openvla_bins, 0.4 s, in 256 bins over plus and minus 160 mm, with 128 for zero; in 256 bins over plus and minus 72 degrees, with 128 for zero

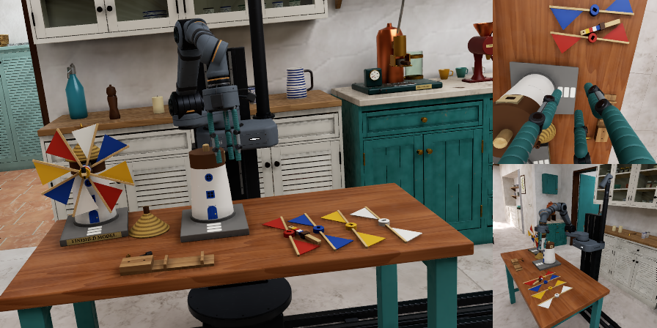R -49 -22 1558, 14 98 12, 79 -3 -62, 48. Base. Camera 583, -9 -97 -24

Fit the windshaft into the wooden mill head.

149 204 104 144 82 127 96 128 128 128
